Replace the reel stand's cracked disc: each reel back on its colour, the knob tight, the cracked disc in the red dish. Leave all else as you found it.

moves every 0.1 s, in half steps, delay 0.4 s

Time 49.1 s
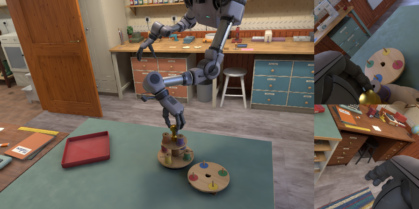C527 R470620683500600500405500470096t515488623i526605624m505606625r484606622l460602603e555573745 L505643481500600500421500562026t514474624i522433625m505434625r488457555l472460551e554601540

L501500499500592500500t500504500i500496500m500496500
L503500500500602500500t500503500m500496500
L500500500500604500500m500497500r500502504l500501503
L500500500501602501500t501501500i500499500m500498500r500501505l500501504
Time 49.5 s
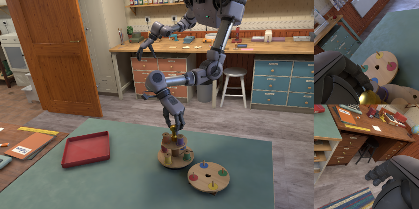C527 R470620683500600500405500470096t515488623i526605624m505606625r484606622l460602603e555573745 L505643481500600500439500579029t514476624i522431625m505432625r488457555l472460551e562605543

L500500500501602501500r500500506l500501505
L501500499500604503500r500501506l500501505
L500500500501604501500l500501504
L500500500501604501500r500502504l500501503
